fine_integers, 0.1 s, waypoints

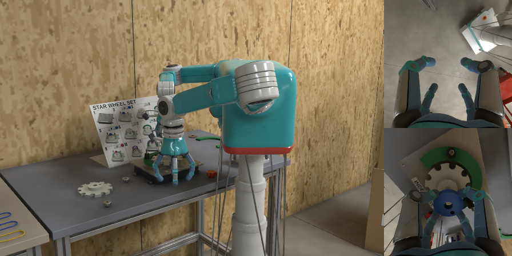R 341 -119 1002, 0 -1 -100, -53 -85 1, 50, tips 0 -30 123, 32 0 123, 0 33 123, -31 0 123. L 281 403 1041, -1 1 -100, 10 -100 -1, 66, tips 0 40 123, 39 0 123, 0 -39 123, -40 0 123. Base. Camera 213 1553 1494, 1 -97 -25, -100 -1 0
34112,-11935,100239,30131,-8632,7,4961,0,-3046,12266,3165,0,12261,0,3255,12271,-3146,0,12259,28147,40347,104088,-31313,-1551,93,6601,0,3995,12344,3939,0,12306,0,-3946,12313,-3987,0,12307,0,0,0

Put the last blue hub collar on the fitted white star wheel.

34112,-11935,98739,30146,-8940,11,3488,0,-1849,11865,1565,-100,11761,-200,1361,11674,-1446,-100,11664,28188,40352,104162,-31301,-1691,113,6629,0,3974,12340,3921,0,12310,0,-3891,12317,-3995,0,12301,74,2,-3
